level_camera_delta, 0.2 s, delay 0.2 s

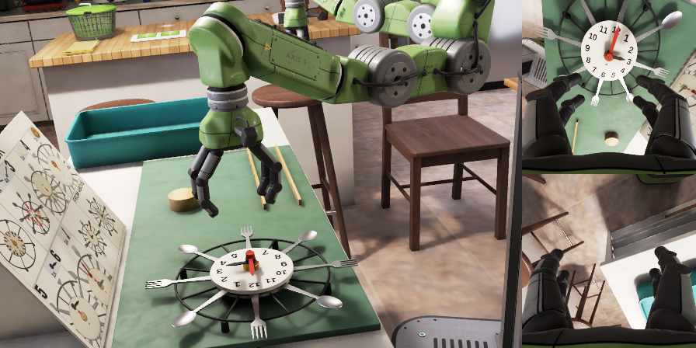R 83 377 1883, 0 100 0, -23 0 -97, 126, tips 18 -74 147, 18 74 147, -18 74 147, -18 -74 147. L -68 391 890, 0 100 -1, -93 -1 -36, 77, tips 18 46 146, 18 -47 146, -18 -47 146, -18 47 146. Base. Camera 1362, -3 37 93, 100 8 0

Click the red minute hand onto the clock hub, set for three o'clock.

R500500500500500500500i500500500m500500500r500500500 L493457518500500500549t500525501i500474501m500474501r500526501 B500500500
